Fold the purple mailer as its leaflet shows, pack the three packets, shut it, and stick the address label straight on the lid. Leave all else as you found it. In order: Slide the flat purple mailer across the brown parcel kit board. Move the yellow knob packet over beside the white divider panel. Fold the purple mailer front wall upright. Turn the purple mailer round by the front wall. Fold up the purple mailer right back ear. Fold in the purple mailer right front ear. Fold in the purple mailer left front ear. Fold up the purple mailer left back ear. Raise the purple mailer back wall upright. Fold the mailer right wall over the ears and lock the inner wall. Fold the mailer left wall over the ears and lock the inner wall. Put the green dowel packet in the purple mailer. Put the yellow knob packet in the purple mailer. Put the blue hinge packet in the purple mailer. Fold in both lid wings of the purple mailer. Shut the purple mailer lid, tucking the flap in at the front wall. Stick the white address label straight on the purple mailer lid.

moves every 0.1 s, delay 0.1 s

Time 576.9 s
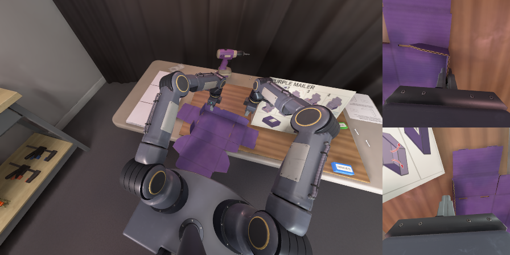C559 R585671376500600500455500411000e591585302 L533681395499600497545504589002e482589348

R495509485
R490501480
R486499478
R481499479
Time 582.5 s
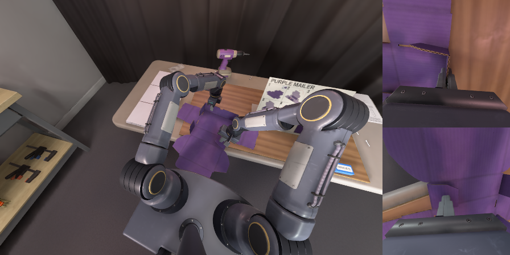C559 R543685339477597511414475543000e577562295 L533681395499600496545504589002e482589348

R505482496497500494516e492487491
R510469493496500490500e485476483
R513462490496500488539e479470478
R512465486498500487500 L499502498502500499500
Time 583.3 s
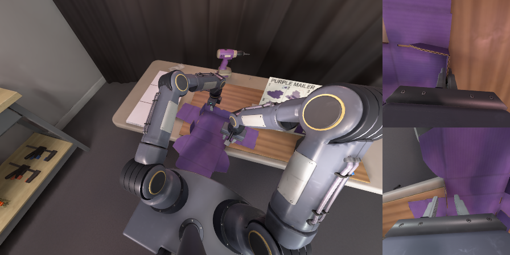C559 R550667330504599510411499545040e561545281 L533680395500600499545501589002e481587348

hold
hold
hold
hold
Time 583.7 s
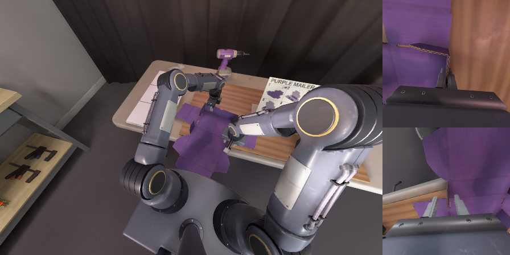C559 R550668327508598515411500545040e556543279 L533680395501600500545500589002e481586348

hold
hold
R499500499
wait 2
R500499499
hold
R500505499502500499478
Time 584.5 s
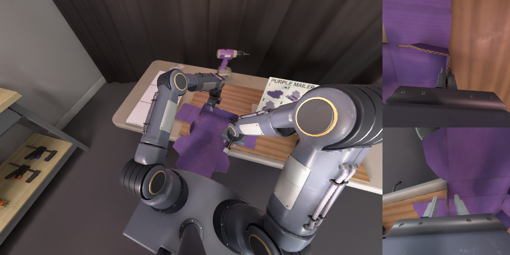C559 R550668327508599515411500545040e556543279 L533680395501600500545500589002e481586348

R500516500505500497500 L500502500
R500522502508500496469 L500503500
R499521504508500496500 L500505500
R499514505506500497500
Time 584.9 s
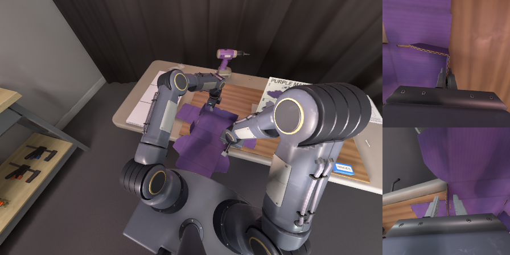C559 R550674327511597522411500545027e546545282 L533680395501600500545500589002e481586348

R500506502503500498500 L500506500
R500501500
hold
hold
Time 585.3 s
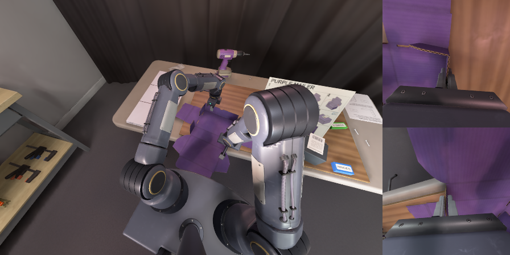C559 R550678329514595527411500545008e537549285 L533680395500600500545500589002e481587348

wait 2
R500499499501500500497
hold
R500499499500500500500
hold
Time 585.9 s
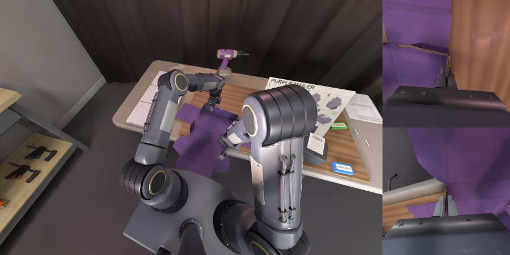C559 R550678329514595528411500545008e536549284 L533680395500600500545500589002e481587348

hold
hold
R501498501495500502497
R502494505487500506500e563498509
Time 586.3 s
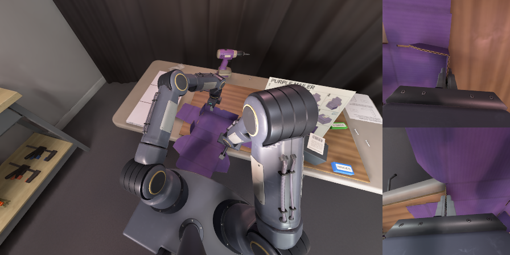C559 R550678329514595527411500545002e537549284 L533680395500600500545500589002e481587348

R504491510481500509500e579505511
R508488516480500511507e568515512
R511488522481501511500e553522514
R512491526484501510500e536527518
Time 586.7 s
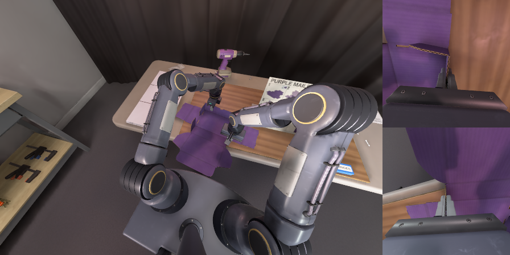C559 R552673334501600498410501544002e564551289 L533680396501600502544498590002e481586348

R513496529488502508500
R512501531491502507500
R512508532494502506507
R510519528496502504500
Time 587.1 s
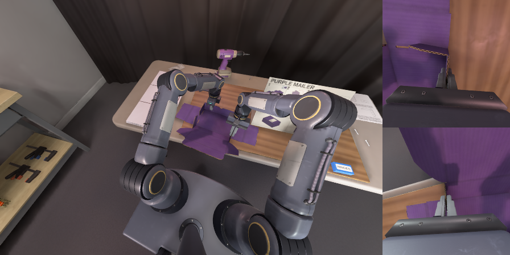C559 R557671343488595473410501543004e576564298 L533681398502600502541497591002e481587348

R506528519495502504500
R502534511494502504500
R500535504494501504500
R498534499495501503500
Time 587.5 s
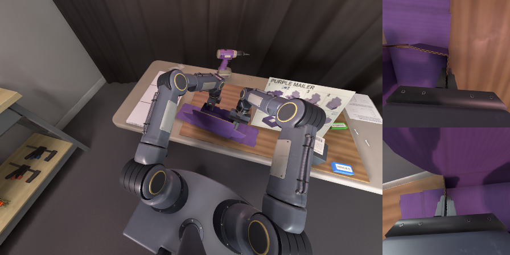C559 R560678351482591462410500544003e577580307 L533681396502600502544498590003e481586348

R497527495496501502500 L499506496499500501500
L499506497
R498513495
hold
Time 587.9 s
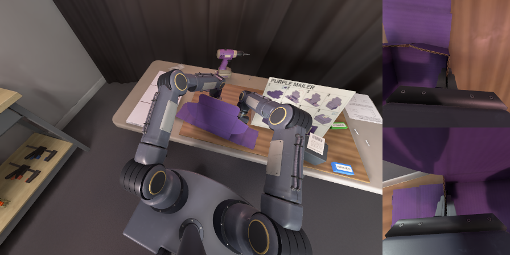C559 R560683351478588457411500545003e577590310 L533681395501600501545499589002e481586348

hold
R498512495500500499509
hold
hold
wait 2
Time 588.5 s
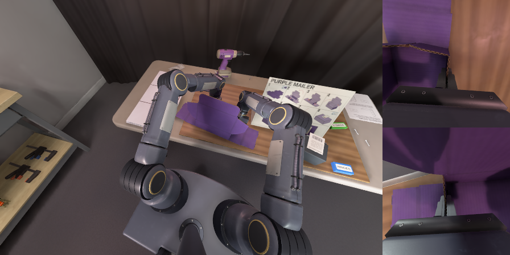C559 R560684351478588457411500545003e577590310 L533681395501600500545499589002e481586348

hold
R507503494500498500490 L504502494501497500500
R517501492500496500500 L511498489501495500500
R527500489500494500500 L518498484500493500500
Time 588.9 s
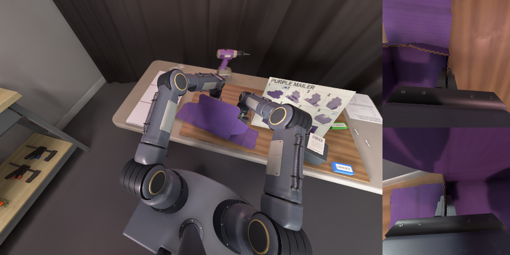C559 R561684350479588457410500544003e578590309 L534680394501600500544499590002e481586347

R531500488500493499500 L522498481500493500500
R527501489500494499500 L519499483501494500500
R520502491500495500500 L515500487501495500500e509502498
R511502495 L508500493
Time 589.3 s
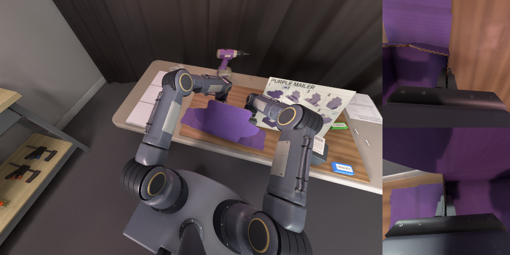C559 R573684346483588456406500535002e583588307 L542680387501600501536499593002e486584345

L502500498500498500500
R500502499
R500502499
hold
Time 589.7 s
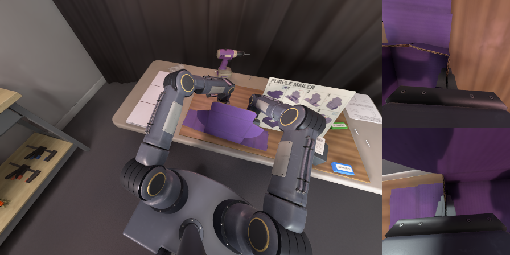C559 R576684345484588455406500533002e584588307 L544680386501600500534500594002e487585345

hold
L500500500
L499501500
hold
hold
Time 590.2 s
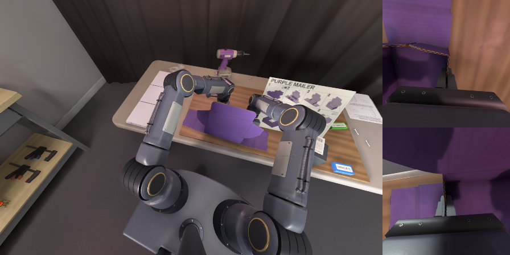C559 R576684345484588455406500533002e584588307 L544681386501600500534500594002e487585345

R499501499
L500500500501499500520
hold
R499501500
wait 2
R499501499 L499500499
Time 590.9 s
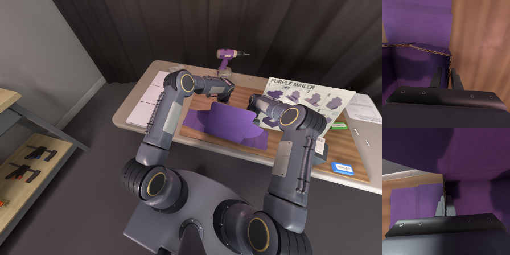C559 R576684345484588455406500533002e584588307 L544681386501600500533499594022e487585345

L499497499
L499484500499500501500
L498470500498499501494
L490464502497494500500
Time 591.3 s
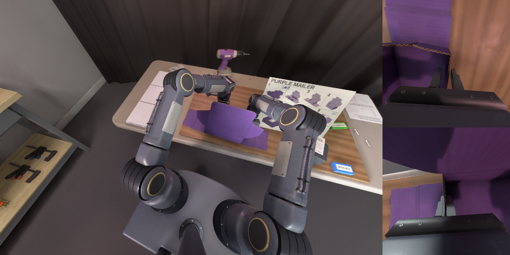C559 R576684345484588455406500533002e584588306 L543676386500600500533500594022e487583345

L479466503495487500486
L467473504495478500500
L459483504495472500479
L454490504494468501500
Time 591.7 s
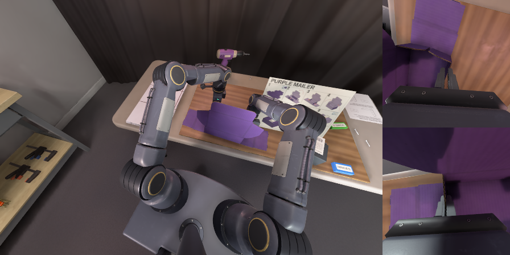C559 R576684345484588455406500533002e584588307 L533663388501600494508506599000e479575343

L454495503494467502500
L456501500494467504500
L458505499493467505500
L461507498492468505500
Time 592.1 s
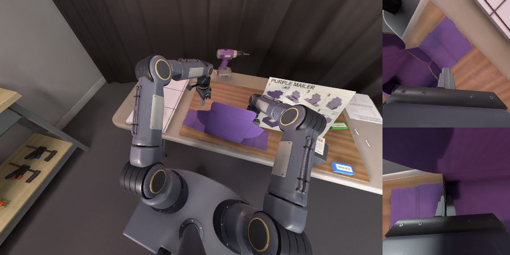C559 R576684345484588455406500533002e584588307 L513662389503599485459515590000e468570342

L460509497492468505500
R499501499500500502500 L461510497493468506500
R499501499501500503500 L462510498493468506500
R500501498501500505500 L465514498493471505500
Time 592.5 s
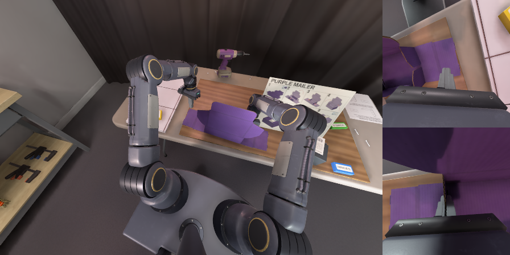C559 R576684345483588456406499533002e584588306 L496667388505597475420518557000e461570343

R500501498501500505500 L470519498494476503500
R500501498501500505500 L481525499496485501500
R499501499501500505500 L492528499498494499500
L500531498499498499500
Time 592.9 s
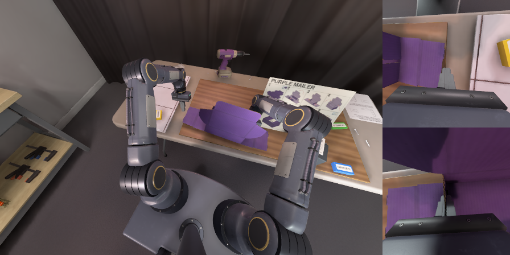C559 R577684345478588458406492533002e587588305 L485676387510595470406519529000e455574345

L503530498
R499501499500500501500 L507517497
L510501496
R499501499499500498500 L510488495500500498500
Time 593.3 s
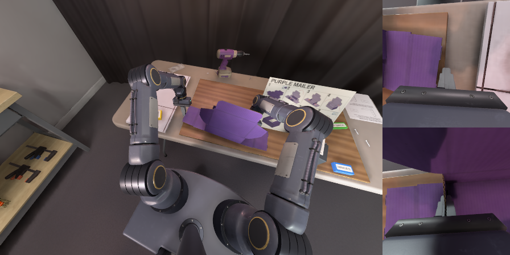C559 R576684345476588458406490533002e588588305 L487686387511594469406520528000e456582348

R499502499497500494500 L510482495499499496500
R497503499496500492500 L515487494498499495500
R497503499497500493500 L520495492498499496500
R498503499498500497500 L523500491499499497500
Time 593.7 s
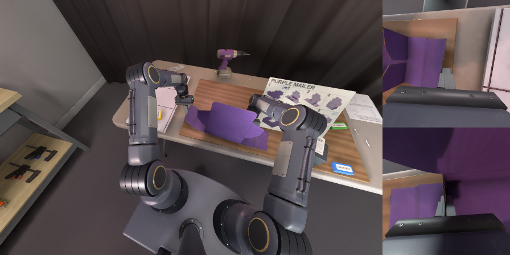C559 R576684345485588456405500533002e585588306 L492681385516593468407525526000e456579347

L525503489499500497500
L525506489499500498500
L525509488498500498500
R498503499498501498500 L519503490
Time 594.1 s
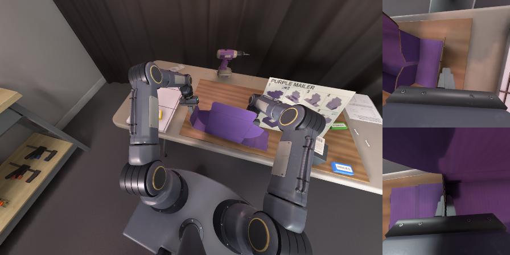C559 R576684346485588456405501532002e584588307 L502682382520592467408529525000e458578347

L512488494
L512482494
L515482493e502492496
L519483492
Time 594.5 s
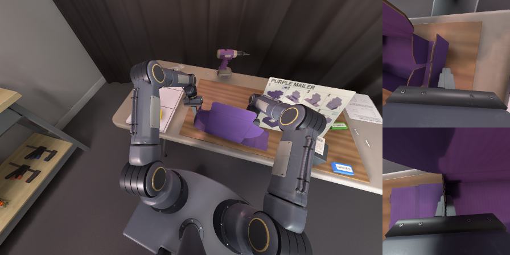C559 R577684345486589456405501532002e584587307 L506677380520592467408529525000e461577346

L521485491500500499516
R497502499498501500500 L523489490
R497502498498501501500 L520492491500500499540
L512488494499500499540
